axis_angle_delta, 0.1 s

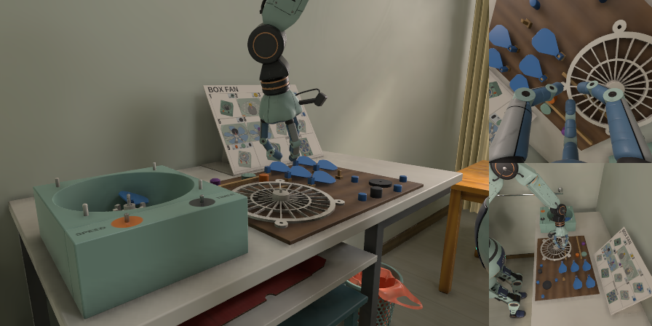R 487 13 107, 6 -31 -95, -16 93 -32, 26, tips 0 -21 146, 18 10 147, -18 11 147. Base. Camera -43 586 255, 75 -62 -22, -64 -77 -2

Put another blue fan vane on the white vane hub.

position: -0.6 -5.2 -1.1; rotation: -0.13 0.04 -0.99 7.3; gripper: 2.6; thumb: 0.0 0.0 0.0; index: 0.1 0.0 0.0; middle: 0.0 0.0 0.0
base: 0.0 0.0 0.0
